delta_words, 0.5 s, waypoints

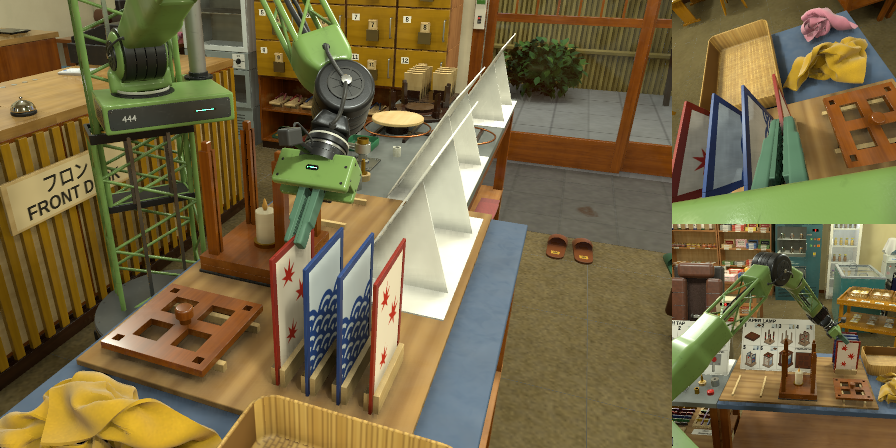R -56 365 681, -27 67 -69, -93 1 37, 3. Base. Camera 566, 0 43 90, 100 -1 0

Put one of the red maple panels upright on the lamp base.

R left 20 up 86 away 23 close 3 B500500500
